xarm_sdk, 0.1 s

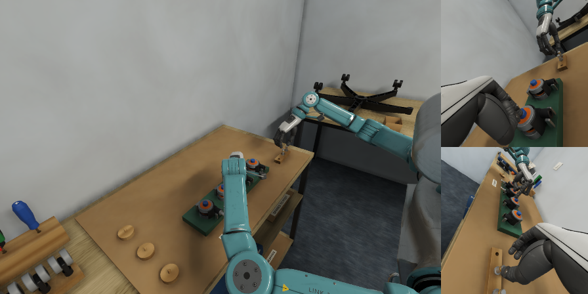R 659 -316 88, 4 3 -100, 48 87 4, 26, tips 15 26 125, 21 67 125, 4 68 125. L 709 -22 94, 17 -34 -93, -61 70 -36, 0, tips 21 -44 80, 17 -48 125, 6 -44 75. Base. Camera 325 536 630, 55 -65 -53, -78 -62 -4
right.set_servo_cartesian([659.1, -316.2, 88.3, 177.5, 1.5, 151.0])
right.set_gripper_position(231)
right.move_thumb(15.2, 26.2, 124.6)
right.move_index(20.9, 67.1, 125.4)
right.move_middle(4.1, 67.6, 125.3)
left.set_servo_cartesian([709.3, -21.6, 93.9, -158.5, -5.0, -141.2])
left.set_gripper_position(0)
left.move_thumb(21.0, -44.0, 80.2)
left.move_index(17.4, -48.4, 124.7)
left.move_middle(6.1, -44.0, 74.5)
base.move(0.0, 0.0, 0.0)

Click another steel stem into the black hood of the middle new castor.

right.set_servo_cartesian([662.0, -321.0, 78.6, 177.7, -0.9, 150.1])
right.move_thumb(15.2, 25.6, 124.6)
right.move_index(20.9, 66.7, 125.3)
right.move_middle(4.0, 67.5, 125.4)
left.set_servo_cartesian([709.6, -20.2, 72.1, -160.6, -5.2, -141.0])
left.move_thumb(21.1, -44.1, 79.8)
left.move_index(18.0, -45.2, 123.9)
left.move_middle(6.1, -44.0, 74.4)
base.move(0.2, 0.0, 0.0)
